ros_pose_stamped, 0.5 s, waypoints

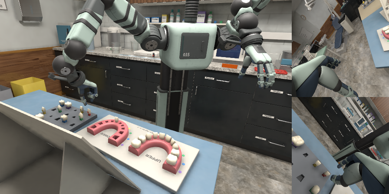R 231 -514 87, -1 0 -100, -77 64 1, 14, tips 12 21 105, 13 58 105, 6 37 62, -8 34 55. L 471 45 230, 0 0 -100, -100 0 0, 81, tips 13 10 103, 18 -89 104, 3 -89 105, -11 -90 102. Base. Camera 933 -408 395, -90 19 -39, 20 98 2
right_pose: {position: {x: 0.2311, y: -0.5145, z: 0.0873}, orientation: {x: 0.424, y: -0.906, z: -0.003, w: 0.003}}
right_gripper: {position: 0.0138}
right_thumb: {thumb_x: 0.0124, thumb_y: 0.0210, thumb_z: 0.1049}
right_index: {index_x: 0.0130, index_y: 0.0579, index_z: 0.1054}
right_middle: {middle_x: 0.0055, middle_y: 0.0369, middle_z: 0.0622}
right_ring: {ring_x: -0.0082, ring_y: 0.0336, ring_z: 0.0552}
left_pose: {position: {x: 0.4712, y: 0.0452, z: 0.2301}, orientation: {x: -0.707, y: 0.707, z: 0.001, w: 0.000}}
left_gripper: {position: 0.0806}
left_thumb: {thumb_x: 0.0126, thumb_y: 0.0103, thumb_z: 0.1033}
left_index: {index_x: 0.0178, index_y: -0.0890, index_z: 0.1043}
left_middle: {middle_x: 0.0034, middle_y: -0.0895, middle_z: 0.1053}
left_ring: {ring_x: -0.0106, ring_y: -0.0901, ring_z: 0.1021}
base: {forward: 0.0000, left: 0.0000, turn_left: 0.000}

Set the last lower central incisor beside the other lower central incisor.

right_pose: {position: {x: 0.2290, y: -0.5173, z: 0.0408}, orientation: {x: 0.418, y: -0.908, z: -0.003, w: 0.001}}
right_gripper: {position: 0.0136}
right_thumb: {thumb_x: 0.0124, thumb_y: 0.0205, thumb_z: 0.1049}
right_index: {index_x: 0.0131, index_y: 0.0574, index_z: 0.1057}
right_middle: {middle_x: 0.0055, middle_y: 0.0370, middle_z: 0.0619}
right_ring: {ring_x: -0.0082, ring_y: 0.0336, ring_z: 0.0550}
left_pose: {position: {x: 0.4717, y: 0.0452, z: 0.2298}, orientation: {x: -0.707, y: 0.707, z: 0.001, w: 0.000}}
base: {forward: -0.0002, left: 0.0000, turn_left: 0.000}
